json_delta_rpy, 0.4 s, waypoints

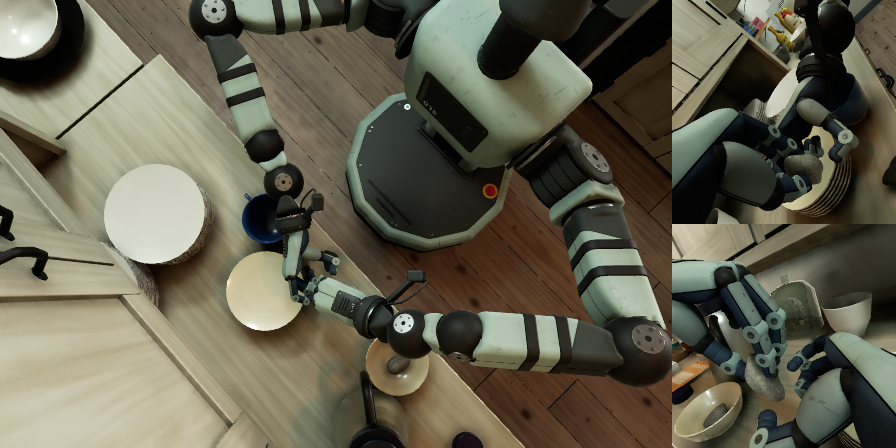R 490 74 118, -13 94 -32, 98 17 8, 29, tips 13 10 91, 13 68 91, 5 36 62, -8 34 55. L 490 76 148, 11 -24 -97, -41 87 -26, 11, tips 12 -23 104, 21 -47 106, 5 -46 105, -8 -36 47. Camera 475 94 1048, -8 -10 -99, -73 68 -1

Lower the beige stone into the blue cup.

{"right": {"position": {"x": 4.5, "y": -47.3, "z": 8.0}, "rotation": {"roll": 0.1, "pitch": -0.1, "yaw": 0.0}, "grip": 0.37, "thumb": {"thumb_x": -0.1, "thumb_y": -0.8, "thumb_z": -0.2}, "index": {"index_x": 0.0, "index_y": 0.6, "index_z": 0.0}, "middle": {"middle_x": 0.0, "middle_y": -0.4, "middle_z": 0.2}, "ring": {"ring_x": 0.0, "ring_y": -0.1, "ring_z": -0.7}}, "left": {"position": {"x": 0.3, "y": -0.7, "z": 0.6}, "rotation": {"roll": 0.2, "pitch": -0.1, "yaw": -0.2}, "grip": 0.00, "thumb": {"thumb_x": 3.0, "thumb_y": -12.0, "thumb_z": -3.0}, "index": {"index_x": -3.0, "index_y": 9.0, "index_z": -4.0}, "middle": {"middle_x": -0.3, "middle_y": 4.6, "middle_z": -2.6}, "ring": {"ring_x": 0.1, "ring_y": 0.9, "ring_z": 0.8}}}
